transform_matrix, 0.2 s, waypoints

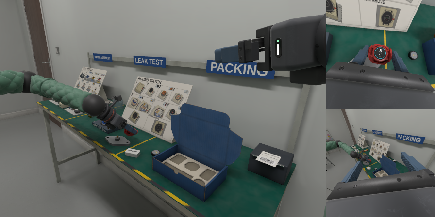R 580 -452 436, 58 81 -10, 81 -56 15, 110. L 731 96 76, 72 -13 -68, -18 -98 0, 65. Base. Camera 255 -556 438, 69 65 -31, 69 -73 1
right matrix: -0.062 0.812 0.580 0.580 0.172 -0.564 0.808 -0.452 0.983 0.149 -0.105 0.436; gripper: 0.110
left matrix: 0.669 -0.175 0.722 0.731 -0.116 -0.985 -0.131 0.096 0.734 0.004 -0.679 0.076; gripper: 0.065
base: 0.000 0.000 0.000

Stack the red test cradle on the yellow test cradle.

right matrix: -0.062 0.812 0.580 0.581 0.172 -0.564 0.808 -0.453 0.983 0.150 -0.105 0.436
left matrix: 0.674 -0.150 0.723 0.723 -0.103 -0.989 -0.110 0.150 0.731 0.000 -0.682 0.100; gripper: 0.054
